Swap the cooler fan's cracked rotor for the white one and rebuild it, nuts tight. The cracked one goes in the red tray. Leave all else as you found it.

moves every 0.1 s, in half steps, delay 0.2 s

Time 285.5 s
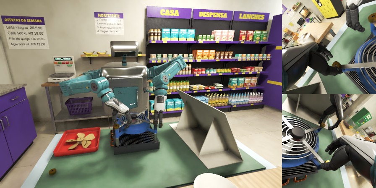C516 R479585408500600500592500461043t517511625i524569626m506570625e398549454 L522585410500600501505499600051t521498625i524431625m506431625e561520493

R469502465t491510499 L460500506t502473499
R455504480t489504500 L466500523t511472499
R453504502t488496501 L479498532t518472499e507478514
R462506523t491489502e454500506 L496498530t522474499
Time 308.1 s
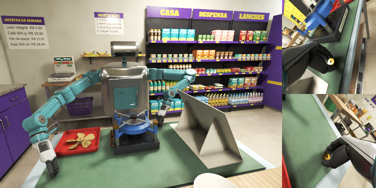C516 R406621374500600500567500426021t515525624i524561626m507562626e383563460 L535621476500600500547500588021t516472624i524435625m506437625e599546540

Ri498491497
hold
Rt502515496m500493497
hold
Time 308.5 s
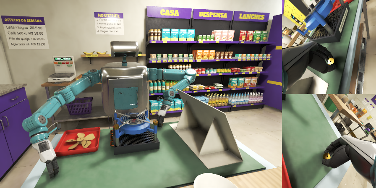C516 R406621373500600500567500426019t515526624i524560626m506561625e383563460 L535621476500600500547500588020t516471624i524435625m506437625e599547540

hold
R500470500500496500500 L500480500
R500438502500490500500 L500460500498496500500
R500412508500482500500 L500446500498488500500e503478513
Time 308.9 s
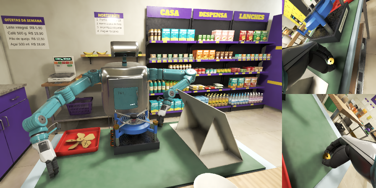C516 R406621374500600500567500426020t515526624i524560626m506561625e383562460 L535621476500600500547500588020t516471624i524435625m506437625e600546540

R501402513500476500500 L500440500500482500500
R502396517500472498500t502517496 L500444498502482500500
R506392522500470498500t502519495i498490497m500492496 L503452497500484500500
R512396529500466500500t502521494i498489496m500491496e501444496 L504452491500484500500
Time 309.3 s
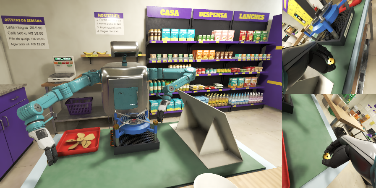C516 R406602375500600499577500436019t515526624i524560626m506561625e380553459 L535609476500600499539501592020t516471624i524435625m506437625e600542543

R521406533502464500500t502521494i498488496m499490496 L505448485500482500500
R531428535502464500500 L504440482500480500500
R541454537502466500500 L503436484500478500500
R543476546500470500500t502519495i498490497m500492497 L499432487500476498500
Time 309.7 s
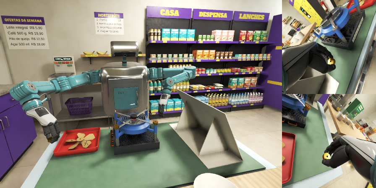C516 R409581382501600500591499458019t515526624i524560626m506561625e381543458 L536598474500600499527501596020t516471624i524435625m506437625e600538542

R543490558500476500500t502517495i498491497m500493497 L494432490500476498500
R550500574502476498500 L483440492500474500500e484456468
R559502586502472498500t502519495i498490497 L473452492500474500500
R562500591500470498500t502521494i498489496m500491496 L460464494500476500500
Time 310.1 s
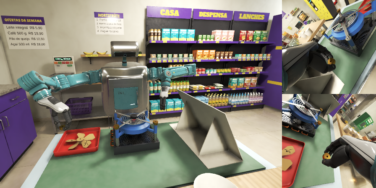C516 R418576393500600499597500477019t515526624i524560626m506561625e374546461 L535584471500600500509500600020t516471624i524435625m506437625e597531537

R562500593500470498500i498488496e472510514 L450472493500476500500i499508498m500507497
R564502594502470498500e481506510 L447482497500478500500t501484495i498509497
R564502594502468500500 L451492502500480500500t501482494i498510497m500509496
R566502594502468500500 L461498502500484500500t501481494
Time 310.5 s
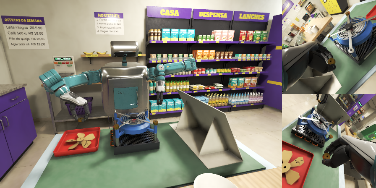C516 R431576412500600499600500500019t515527624i525560626m506561625e368549465 L526577470500600499491501600020t516471624i524435625m506437625e590521523

R564500594502470498500 L468500497500488500500e461472461
R564500592502470498500 L467500493500488500500t501484495i499508497m499507497e459474461
R564500592502470498500 L464500488500488500500t501487496i499507498m500506498
R564500592502470498500 L462502486500488500500m500506498
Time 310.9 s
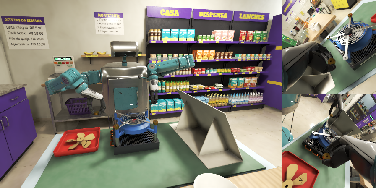C516 R444576432500600499597501522019t515527624i525560626m506561625e369550464 L518576469500600499479501598019t516471624i524436625m506437625e581515514

R560500584502472498500 L464504486500486500500
R547504567500476498500e525500487 L475512491500488500500
R533512548500482498500t503519495i497490497m500492497 L487520495500492500500
R517520526500488500500t503521494i497489496m499491496 L495522497500494500500
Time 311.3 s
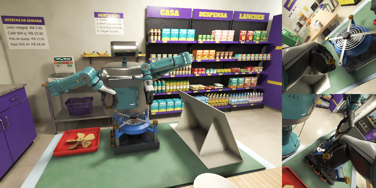C516 R457576451500600500590500543019t515527624i525560626m506561625e375551461 L510577467501600500470501595020t516471624i524435625m506437625e572513505

R506528510502492500500t502515496i498491497m499494497 L498518500500496500500
R500518500 L500510500
R500506500m500494497
hold
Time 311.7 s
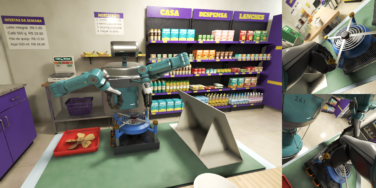C516 R460581456500600500587500550019t516526624i524560626m506561625e376554461 L509581466501600500466500594020t516471624i524435625m506437625e571515502

hold
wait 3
R500500502 L500500502
R499502504 L497500503
R499504506 L497504503
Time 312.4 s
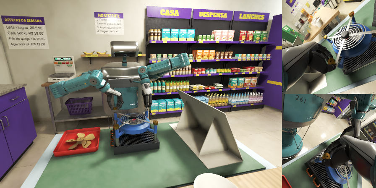C516 R460581456500600500587500550019t516526624i525560626m506561625e376554461 L509581466501600500466500594020t516471624i524435625m506437625e571515502

R499508504 L500508502
R500510502 L500510500
R500512500 L500510500
R500512500 L500510500
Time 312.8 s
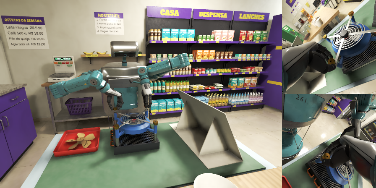C516 R460582457500600500587500550019t516526624i525560626m506561625e376554461 L509583467501600500466500594020t516471624i524435625m506437625e570516502

R500512500 L500510500
R500510500 L500508500
hold
R500500500t501518495i497490496 L500498500
